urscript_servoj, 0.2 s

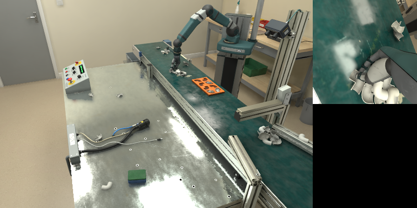R joints 40 50 88 41 156, 509 -373 910, 58 -17 -80, -77 22 -60, 0, tips 20 34 125, 21 47 121, 5 40 64. Torso joints 714. Base. Camera 2286 436 1774, -74 -41 -53, -48 88 0
servoj([0.6936, 0.8749, 1.5445, 0.7234, 2.7300])
rq_move(255)
set_thumb([0.020, 0.034, 0.125])
set_index([0.021, 0.047, 0.121])
set_middle([0.005, 0.040, 0.064])
set_torso([0.714])
set_base([0.000, 0.000, 0.0000])

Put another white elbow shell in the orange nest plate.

servoj([0.6930, 0.8311, 1.5542, 0.7571, 2.7303])
rq_move(254)
set_thumb([0.021, 0.041, 0.123])
set_index([0.020, 0.043, 0.119])
